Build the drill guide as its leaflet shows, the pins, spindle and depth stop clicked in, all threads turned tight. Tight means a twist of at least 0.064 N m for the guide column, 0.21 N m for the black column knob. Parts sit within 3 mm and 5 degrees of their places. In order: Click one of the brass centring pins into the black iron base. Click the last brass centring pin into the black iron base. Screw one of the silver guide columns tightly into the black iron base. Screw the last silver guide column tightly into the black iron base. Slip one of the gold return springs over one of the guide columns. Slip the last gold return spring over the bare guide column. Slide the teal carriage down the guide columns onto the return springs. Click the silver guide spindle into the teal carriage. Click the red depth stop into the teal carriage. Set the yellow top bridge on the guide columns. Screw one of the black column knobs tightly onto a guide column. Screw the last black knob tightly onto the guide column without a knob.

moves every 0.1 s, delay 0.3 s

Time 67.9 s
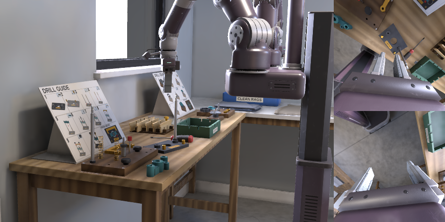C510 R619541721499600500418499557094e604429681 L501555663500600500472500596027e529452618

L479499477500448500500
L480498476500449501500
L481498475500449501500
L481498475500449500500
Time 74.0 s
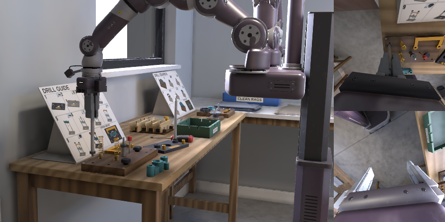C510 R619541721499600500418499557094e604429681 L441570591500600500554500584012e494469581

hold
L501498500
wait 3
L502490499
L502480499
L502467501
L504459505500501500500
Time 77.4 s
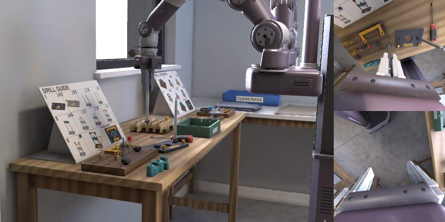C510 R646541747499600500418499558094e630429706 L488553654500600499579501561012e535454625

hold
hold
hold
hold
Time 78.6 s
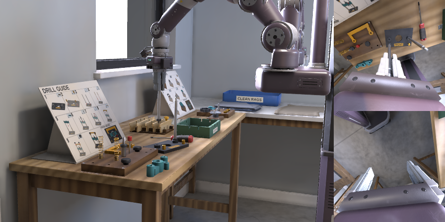C510 R653541753499600500418499558094e637429713 L495554661500600500579500561012e542454633

L501530498
L500537498
L500534498
L500523498
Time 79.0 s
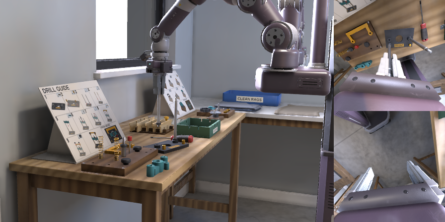C510 R653541753499600500418499558094e637429713 L495561661500600500579500561012e540458634

L501511498
hold
hold
hold
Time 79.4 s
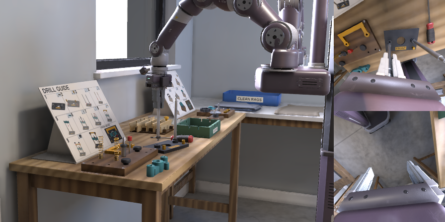C510 R653541753499600500418499558094e637429713 L495572660500600500579500561012e537465635

hold
hold
L500499498
hold
hold
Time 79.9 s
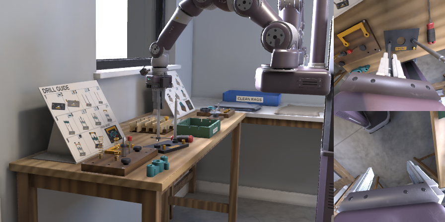C510 R653541753499600500418499558094e637429713 L495572660500600500579500561012e537465635

hold
L500499500
L499501501
L499503501501500500500
L500504501
L500503500
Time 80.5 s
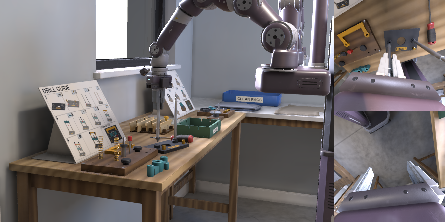C510 R653541753499600500418499558094e637429713 L495572660500600500579500561012e536465636

L500502499
hold
L501499499
hold
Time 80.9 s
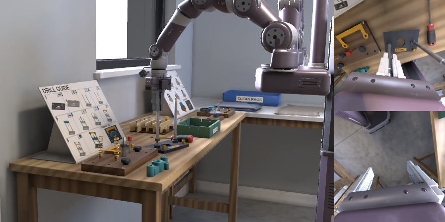C510 R653541753499600500418499558094e637429713 L494574661500600500579500561012e536467636

hold
L501500499
hold
L501502498
L501503498
L501504499
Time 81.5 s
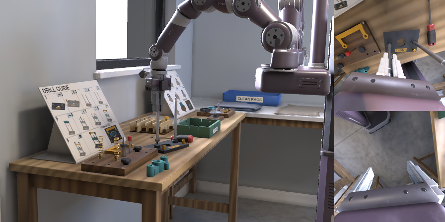C510 R653541753499600500418499558094e637429713 L494575661500600500579500561012e536467636

L500504499
L501503499
L501501499
hold
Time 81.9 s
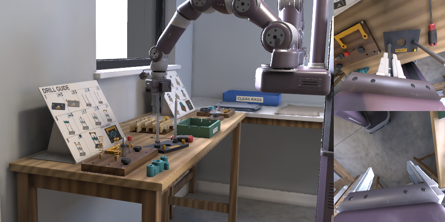C510 R653541753499600500418499558094e637429713 L494577661500600500579500561012e535469636

L501500499500500500500
hold
hold
L501500499500524500500
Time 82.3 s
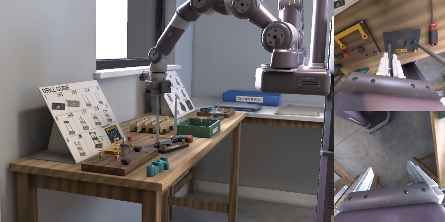C510 R653541753499600500418499558094e637429713 L494577661501600500579499561012e535469636

L501500499500549500500
L501500499500559500500
L500500499500559500500
L500500498500558500500
L499500498500559500500
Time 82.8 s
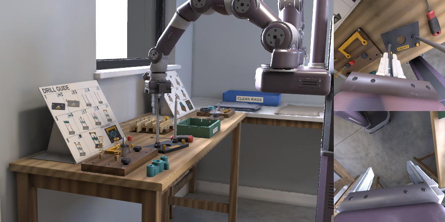C510 R653541753499600500418499558094e637429713 L494577661501600500598499520012e535469636

L499500499499560500500
L499500499499559500500
L498500499499559500500
L498500499499559500500
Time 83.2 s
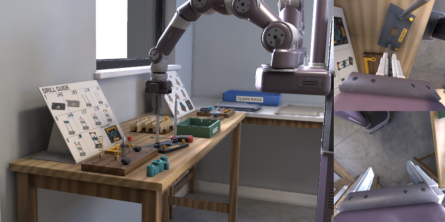C510 R653541753499600500418499558094e637429713 L495577661501600500579500438012e535469636

L498500500499559501500
L497500500499560501500
L497500501499559501500
L497500501499559501500
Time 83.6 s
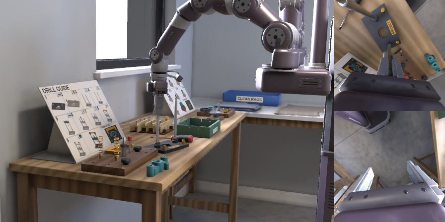C510 R653541753499600500418499558094e637429713 L495577661501600500504500400012e535469636

L498500501499559501500
L498500502499559501500
L499500502499559501500
L499500502500560501500
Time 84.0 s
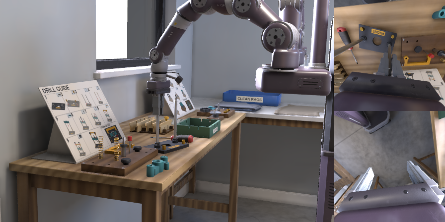C510 R653541753499600500418499558094e637429713 L495577660500600500426500432012e535469636

L500500502500559501500
L501500502500559501500
L501500502500559501500
L501500502500560501500
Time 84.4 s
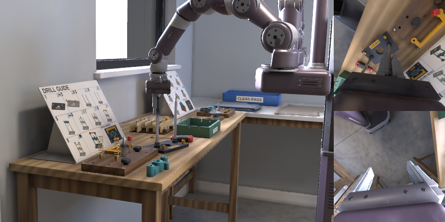C510 R653541753499600500418499558094e637429713 L494577660500600500401500513012e535469636

L502500502500560501500
L502500502500559501500
L502500501500559501500
L503501501500555501511
